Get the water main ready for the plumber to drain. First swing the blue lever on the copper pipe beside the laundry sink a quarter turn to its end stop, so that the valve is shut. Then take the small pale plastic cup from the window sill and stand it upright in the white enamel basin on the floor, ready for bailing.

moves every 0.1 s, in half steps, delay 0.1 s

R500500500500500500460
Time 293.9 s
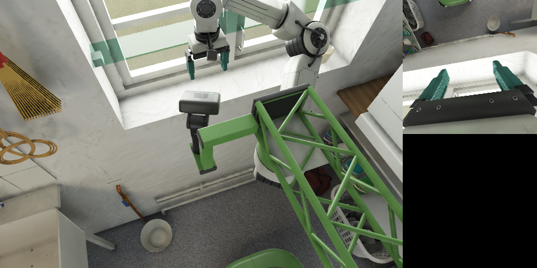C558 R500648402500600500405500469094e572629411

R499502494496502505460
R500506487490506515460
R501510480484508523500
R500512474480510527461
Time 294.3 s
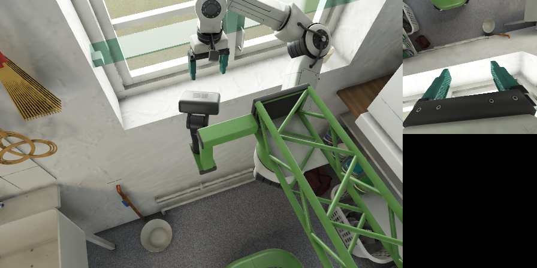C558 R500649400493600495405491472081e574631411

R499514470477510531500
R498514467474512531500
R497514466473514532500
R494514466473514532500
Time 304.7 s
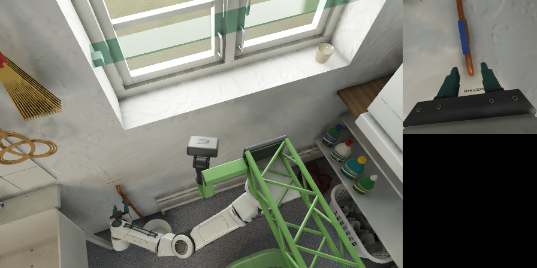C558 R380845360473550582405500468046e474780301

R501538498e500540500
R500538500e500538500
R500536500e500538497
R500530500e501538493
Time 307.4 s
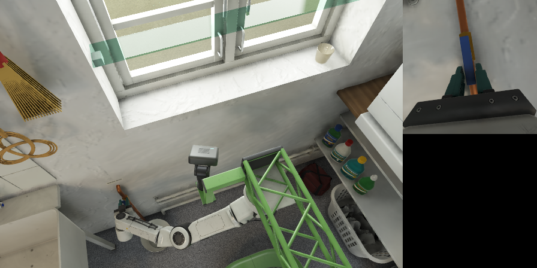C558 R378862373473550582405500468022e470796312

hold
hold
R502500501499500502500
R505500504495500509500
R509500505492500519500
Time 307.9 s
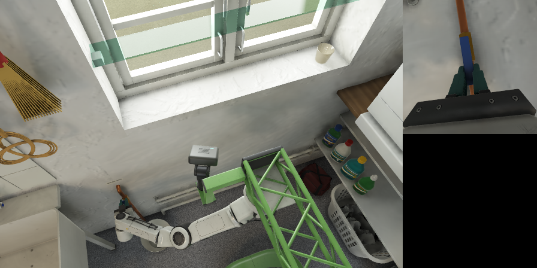C558 R378862373473550582405500468018e470796311

R516502506489502532500e539528444
R518504507487502538500e545532446
R519504508487502541500
R521506509486502543500
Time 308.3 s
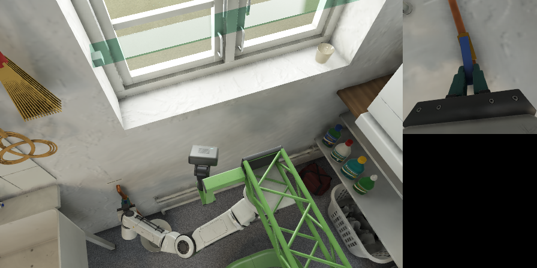C558 R380862373464549579407482469018e476800302

R521508509486500543500
R519510508486500543500
R519512508487502541500e534528484
R519514508487502541500e545548496
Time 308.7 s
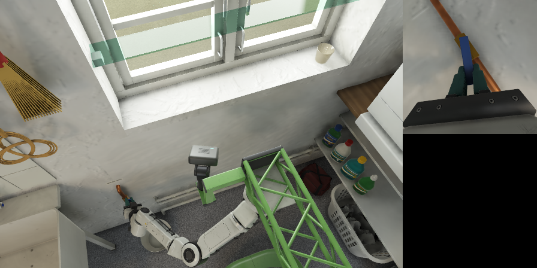C558 R384863375451545575415455472018e483803294

R519514508487502541500e558566509
R516516508487500541500e558566517
R516516508487500541500e546550517
R515518507487502541500e531532513
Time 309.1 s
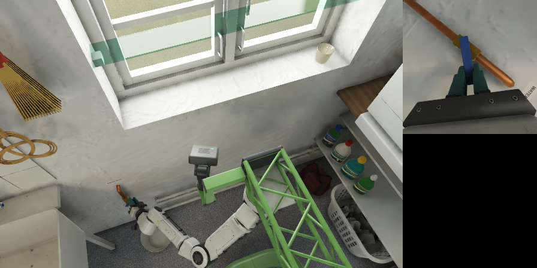C558 R387866376441537571430432477018e493814295

R513518506487502541500e518518507
R513520506487500541500e503504503
R511520506487500541500e493496502
R509520505487502541500e488496508
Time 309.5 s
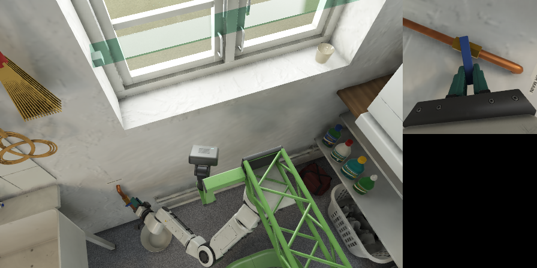C558 R389869377432526569451414484018e498819297

R507522504485502540500e489502519
R505522504485500540500e488504527
R505522504485500540500e486506535
R503522503485500540500e488512542
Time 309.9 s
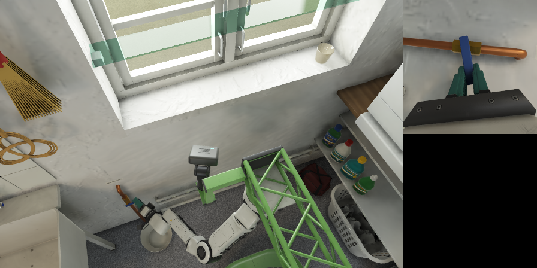C558 R391873377427512567476403492018e496819300

R500522503485500537500e489512548
R499520502488500534500e489512551
R499516502490500525500e489508548
R499512502492500519500e491506539
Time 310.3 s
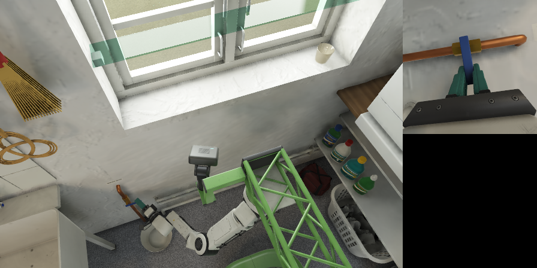C558 R391876377426499567501400500018e494821308

hold
R499512502494498511500
hold
hold
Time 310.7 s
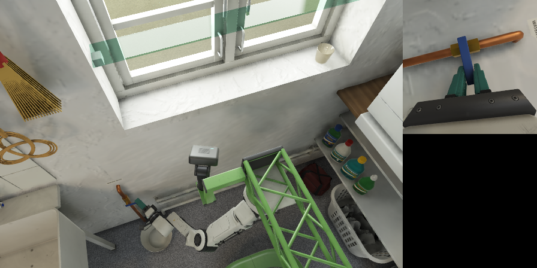C558 R391876377426495567507400500020e493822311

R499514502492500506529
hold
R499514502495498506500
hold
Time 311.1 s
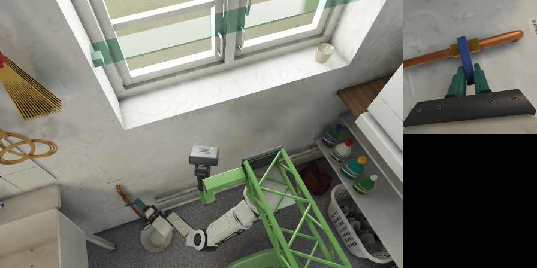C558 R391877377426496567507400502027e493822312

hold
hold
R504500495
R522500479
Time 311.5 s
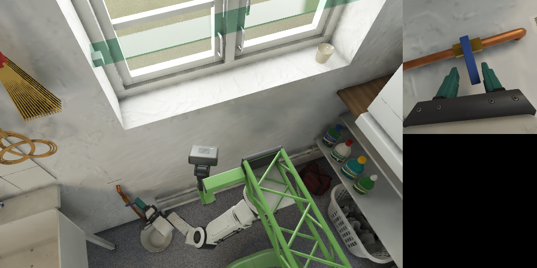C558 R391878378426495567510401503049e493822314

R543502460
R563502446502500501500
R577498445505500504540
R581482465515498510540e572520453
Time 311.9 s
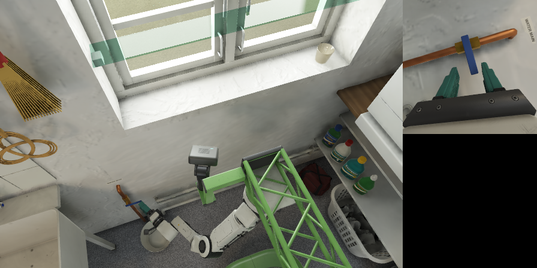C558 R399878370425494566510401503049e500824303

R580466494524496518540
R571456518532496521540
R561450527533496522537
R557446534532494521500
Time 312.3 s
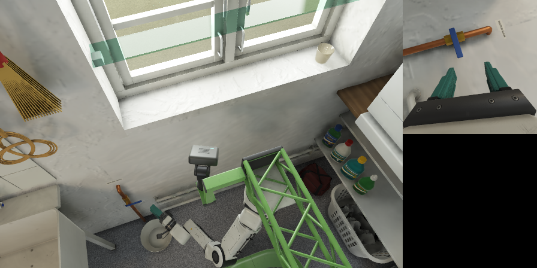C558 R416872367425476562521403488066e514829297

R556444539532494521500e536528535
R556442542533494520500e532528542
R558442540533494520500e528524541
R561438540533496520500e526522540
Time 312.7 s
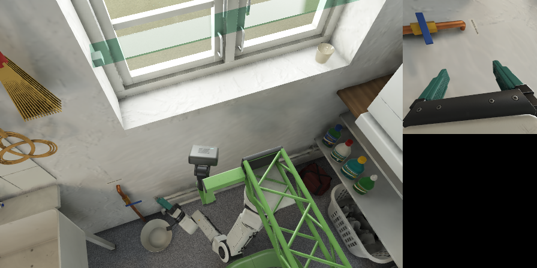C558 R428860375428452550536413467094e522834304

R563436540534496518500
R569432539534496518500
R572428536534496518500
R576426534534496515500
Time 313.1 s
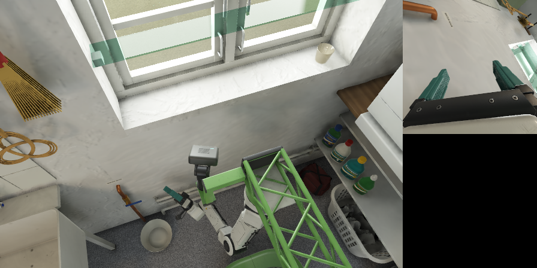C558 R442846383434432532548429448094e528838311

R578426531533498514500
R579426527529498511500
R579426524529500509500
R581426521528502507500
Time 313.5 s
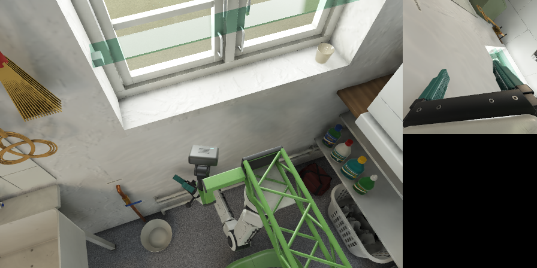C558 R459830390441420513555449434094e533840316

R583426519525502505500
R582428516522504502500
R581428515520504501500
R581428515520504501500
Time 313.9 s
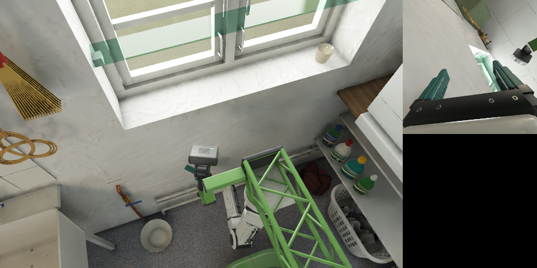C558 R477814394443418498555464425094e535841316

R581428518518506500500
R580428520515508497500
R577428520515508494500
R577428523514506493500
